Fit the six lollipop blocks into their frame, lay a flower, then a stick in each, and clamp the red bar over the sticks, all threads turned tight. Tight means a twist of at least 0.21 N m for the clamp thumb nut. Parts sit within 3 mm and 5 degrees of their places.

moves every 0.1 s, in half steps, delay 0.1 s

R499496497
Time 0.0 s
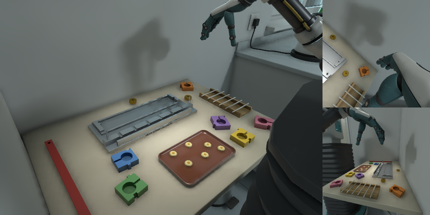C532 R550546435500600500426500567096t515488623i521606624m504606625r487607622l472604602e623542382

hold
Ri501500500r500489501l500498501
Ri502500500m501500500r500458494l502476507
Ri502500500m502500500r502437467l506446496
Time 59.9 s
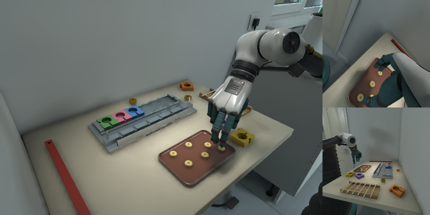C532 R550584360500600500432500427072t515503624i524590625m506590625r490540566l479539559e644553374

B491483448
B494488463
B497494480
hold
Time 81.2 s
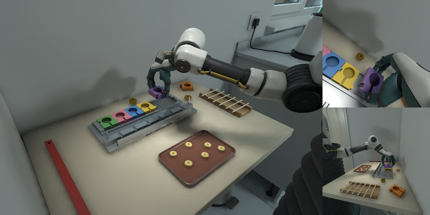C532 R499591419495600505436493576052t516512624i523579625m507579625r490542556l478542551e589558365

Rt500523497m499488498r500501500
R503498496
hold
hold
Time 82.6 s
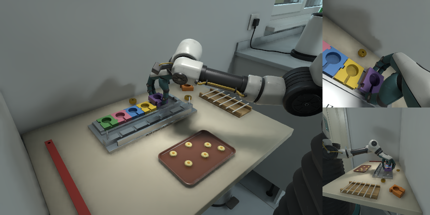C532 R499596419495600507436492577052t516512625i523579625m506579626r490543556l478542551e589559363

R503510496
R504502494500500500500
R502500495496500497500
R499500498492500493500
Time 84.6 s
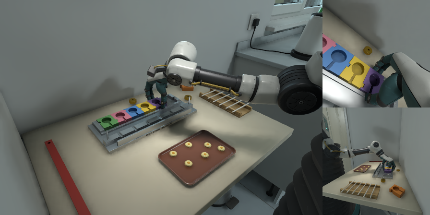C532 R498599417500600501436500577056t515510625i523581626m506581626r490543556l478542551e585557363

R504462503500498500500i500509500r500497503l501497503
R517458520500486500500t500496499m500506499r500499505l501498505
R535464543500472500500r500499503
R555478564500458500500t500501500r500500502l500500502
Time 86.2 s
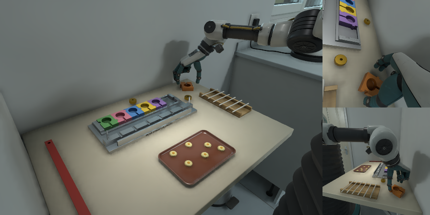C532 R531597460500600500400500492073t515503625i523590626m506591625r490540566l479539559e607531405

hold
hold
hold
R502514495t500504500i500496500m500495500
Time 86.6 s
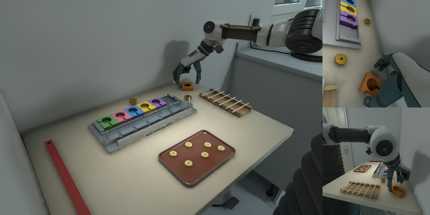C532 R531597460500600500400500492073t515503625i523590626m506591625r490540566l479539559e607531405

R503530496
R503526496500498500500t500504500m501495500
Rt500504500i500496500m501495500
R500498496t500504500m500495500
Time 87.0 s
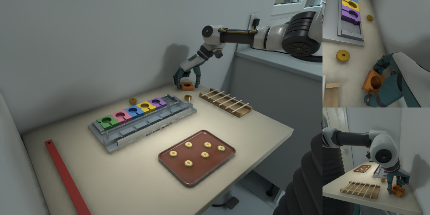C532 R531602460500600500400500491063t515508625i523586626m507585625r490540566l479539559e604533404

Rt500504500i500496500m500495500
Rt500504500i500496500m500495500
Rt500504500i500496500m500495500
Rt500504500i500496500m500495500
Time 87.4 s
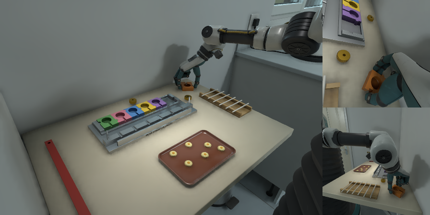C532 R531603460500600500400500491052t515512625i523581626m506578625r490540566l479539559e603533404

Rt500504500i500495500m500495500
Rt500504500i500495500m500495500
Rt500499500i500494500m500501500
Ri500494500m500501500
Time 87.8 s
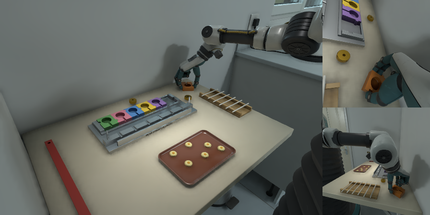C532 R531602460500600500400500491047t516514625i523575626m506575626r490540566l479539559e604533404

R501492497500504500500t500504499i500499499m500497499
R501474497500514500500t500513499i500497499m500493499r500500498l500500499
R501458497502528499500t501519498i500494499m500491498r500500497l501500497
R500464496502546499500t501519497i499492499m499491498
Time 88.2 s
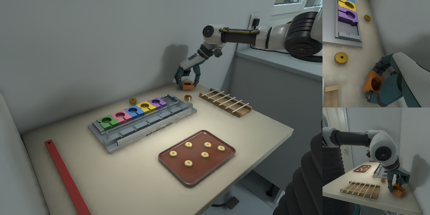C532 R531599460500600500400500501044t515516625i524574625m507575626r490540564l479539558e609533405

R497480495500560500500t501518497i499490498m499489497r500500497l501501497
R495490494499568503500r500500497l501500497
R493492495501572502500r500500497l500500498
R493496495500574500500t501518497r500500497l500500498
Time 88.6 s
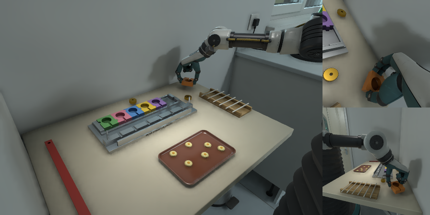C532 R531596459500600500411500545043t516516625i524573625m506574625r491540561l479539555e617537401

R492498497500576500500
R492498497500586500500r500501497l500501498
R492496497500598500500
R494496496500604500500
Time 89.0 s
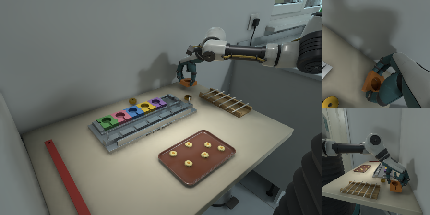C532 R529596459500600500452500588043t516516625i524573625m506574625r491541557l479540552e609546393

R492498497500606500500r499501499l500501499
R492500497499606498500
R492506497499600498500
R496522496501572497500r500502499l500501499
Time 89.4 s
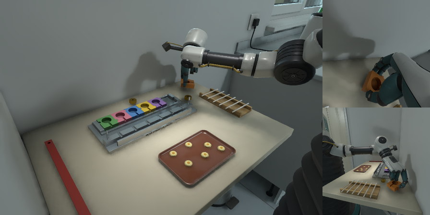C532 R527597459499600500522500597043t516516625i524573625m506574625r490541557l478541551e587547384

R497534495501546497500
R502526495499522498500
R503506496500508500500
hold
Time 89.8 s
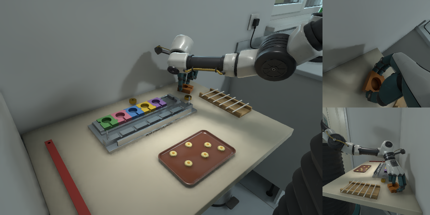C532 R527602459500600500543500590043t516516625i524573625m506573625r490543556l478542551e577543382

hold
hold
Rt500517497i499492499m500491498
Rt500508499i500496500m500496499
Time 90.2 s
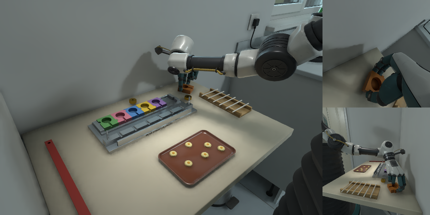C532 R527602459500600500543500590043t516516625i523573625m506573625r490543556l478542551e577543382

R501494497t500499500i500501500m500501500
R501490497t500498500i500502500m500502500
R501486497t500496500i500504500m500504500
R502474499t500490500i500512500m500513500r500498502l500499502
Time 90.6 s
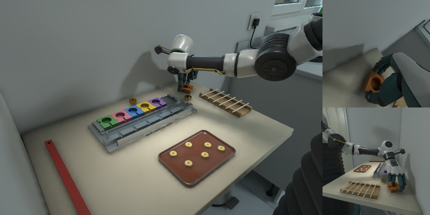C532 R527601459500600500543500590048t515513625i524576626m506576626r490543556l478542551e577543382

R504462498500498500500t500487500i500514500m500515500r500499504l500499503
R504450498500488500500t500493500m500510500r500497505l501498506
R504448496500472500500r500499506l500499504
R505458497500444500500t500501500r500500504
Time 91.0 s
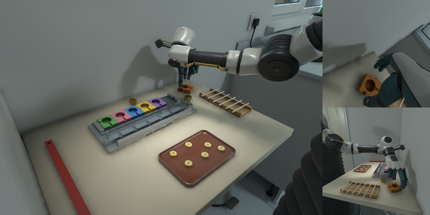C532 R527593459500600500534500594072t515503625i524590626m506590626r490540562l478540556e583545384

R507478496500420500500r500501503l500500502
R507490496500406500500r500500502
R506494495500402500500r500500502
R504496496500400500500l501500501
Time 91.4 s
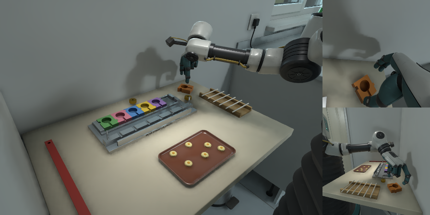C532 R528590458501600500474500597072t515503625i524590626m506590626r490541565l478540558e603547391

R504498496498400501500r500500501
R504500496499406503500l500500501
R504504496499416503500l500499501
R503520496499436503500
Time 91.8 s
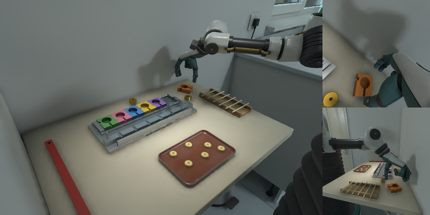C532 R529591457501600500419500559072t515503625i524590626m506590626r490541566l478540559e617538400

R502534499501458502500
R499532498501480502500
hold
hold
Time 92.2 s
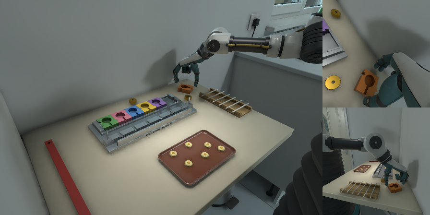C532 R529597458500600501409500542072t515503625i524590626m506590626r490541566l479539559e616538400

R502494499500500500500
hold
hold
R499516494500498500500t500502500i500497500m500497500
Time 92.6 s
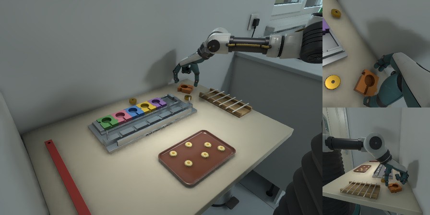C532 R529597458500600500409500542072t515503625i524590626m506590626r490541566l479539559e616538401

R498534492t500504500i500496500m500495500
R498530492499498498500i500496500
Rt500504500i500496500m500495500
R501496497500500500500t500503500i500496500m500495500
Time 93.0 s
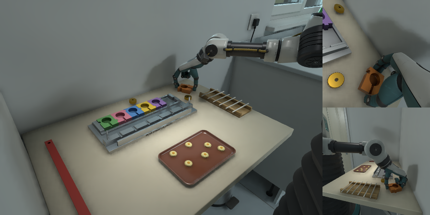C532 R529602457500600500409500541063t515507625i523585626m506584626r490541566l479539559e613540398

Rt500504500i500495500m500495500
Ri500495500m500495500
Rt499504500i500495500m500495500
Rt499499500i500495500m500500499
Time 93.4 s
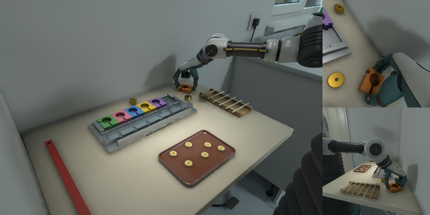C532 R529602457500600500409500541055t515509625i524580626m506579626r490541566l479539559e614540398

Rt500504500i500499500m500498499
Rt501514499i500496499m500494498r500500498l500501498
R499492498t502523497i499492499m500490498r500500497l501500497
R498472496t502522497i499490499m500489498l501501497
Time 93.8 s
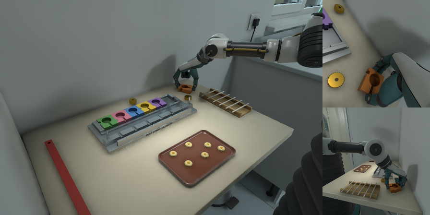C532 R529602457500600500409500541053t515511625i524579625m506579625r490541564l479539558e614540399

R495448489500504500500t501523496i499488498m500487497r500500497l501501498
R481442467500512500500r500500497l500500498
R464450442500522500500l500500498
R447468422500532500500r500500497l500500498
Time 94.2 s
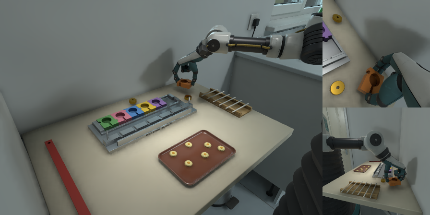C532 R525593451500600500412500548052t515511624i524578625m507578625r490540561l479540555e616540399

R437482411500538500500
R432492402500540500500t502523497r500501497l500501498
R433498404500540500500
R447508422500534500500
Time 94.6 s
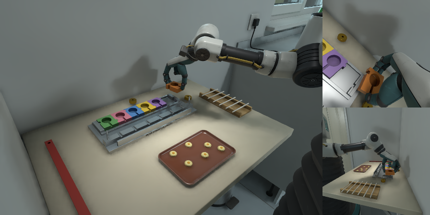C532 R512591432499600500429500571052t516511624i524578625m507578625r490541558l479541552e602553381

R465516448502522499500r499501498l500501499
R485514474502510499500
hold
R502496499500500500500
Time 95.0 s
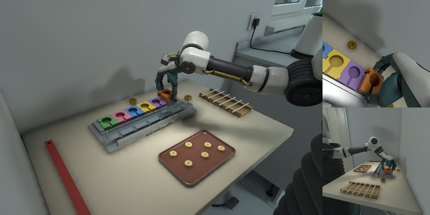C532 R507594426500600500437500578052t516511624i524578625m507578625r490542556l478542551e595556372

hold
hold
R501498497501498497500
R501502497
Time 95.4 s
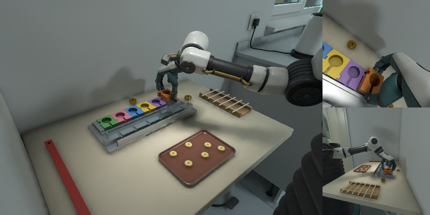C532 R507594426501600500437500577052t516511624i524578625m507578625r490542556l478542551e595556372

R501502497
R501502497
hold
R502500499
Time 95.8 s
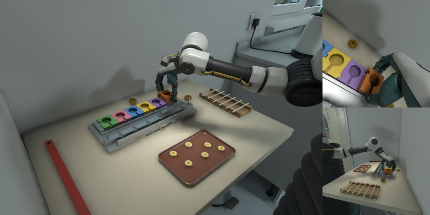C532 R507595426501600500436501577052t516511624i524578625m507578625r490542556l478542551e594556372

R502500499
R503500496
hold
R501498497
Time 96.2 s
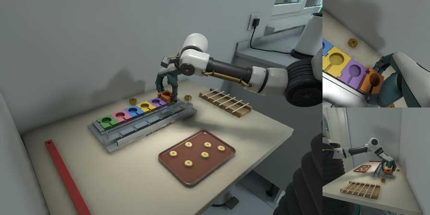C532 R508595426501600500436501577052t516511624i524578625m507578625r490542556l478542551e595557371

hold
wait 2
R499498498
R499500498
R501500497
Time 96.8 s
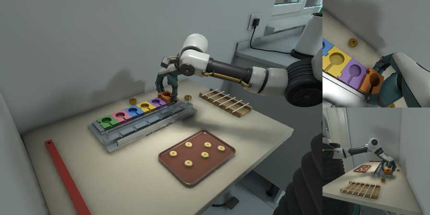C532 R507596426501600500436501577052t516511624i524578625m507578625r490542556l478542551e594557371

R503500496
R503502496
R501502497
hold
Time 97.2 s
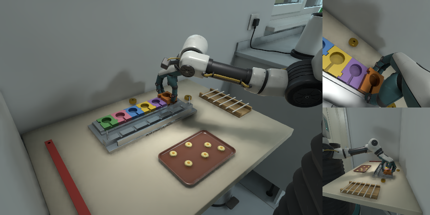C532 R508597426501600500436501577052t516511624i524578625m507578625r490542556l478542551e595557371

hold
hold
R502498499
R502502499
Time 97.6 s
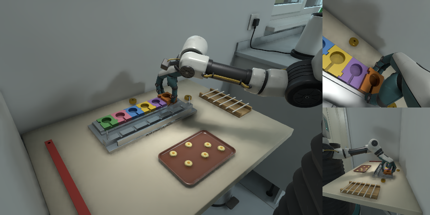C532 R507597426501600500436501577052t516511624i524578625m507578625r490542556l478542551e595557371

R502502499
R501502497
R501502497
R501502497
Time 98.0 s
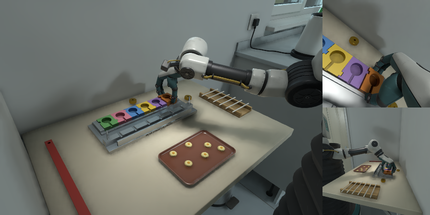C532 R508598426501600500436501577052t516511624i524578625m507578625r490542556l478542551e595557371

R501500497
R501500497
hold
hold
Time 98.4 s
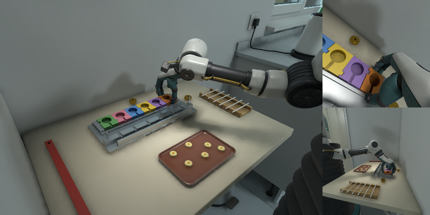C532 R508599426501600500436500577052t516511624i524578625m507578625r490542556l478542551e595557371

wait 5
Rt501512499i500495500m499494499
Rt500499500i500499500m500499500
R501494497t500498500i500502500m500502500
R501490497t500496500i500504500m500504500
R501476497t500492500i500510500m500511500r500499502l500499501
R502460499t500494500i500510500r501497503l500500503
